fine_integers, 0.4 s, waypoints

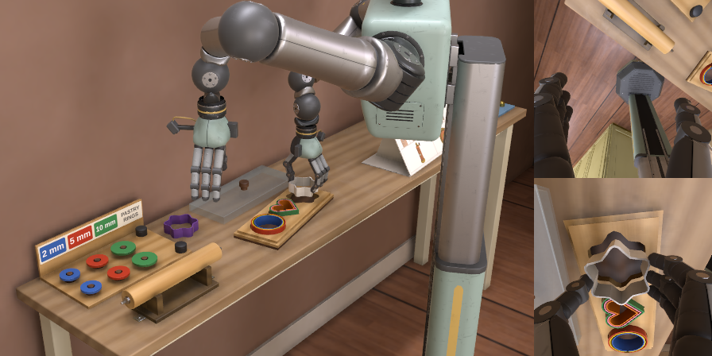R 314 -351 893, 0 1 -100, -94 33 0, 63, tips 0 -46 145, 23 38 146, 0 35 146, -23 38 147. L 430 224 1163, 0 0 -100, 0 -100 0, 126, tips 0 76 145, 23 -74 147, 0 -74 147, -23 -74 147. Base. Camera 30 1677 1879, 17 -89 -43, -98 -19 0
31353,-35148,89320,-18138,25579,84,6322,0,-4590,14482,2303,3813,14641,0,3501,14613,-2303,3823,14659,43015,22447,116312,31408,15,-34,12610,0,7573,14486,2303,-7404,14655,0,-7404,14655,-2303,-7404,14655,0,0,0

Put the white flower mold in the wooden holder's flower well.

31601,-35279,87241,-18134,25583,87,4840,0,-3523,14407,2303,3039,14558,0,3059,14556,-2303,3119,14591,43002,22473,116302,31403,14,-22,12610,0,7573,14486,2303,-7405,14655,0,-7404,14655,-2303,-7405,14655,-5,-6,1
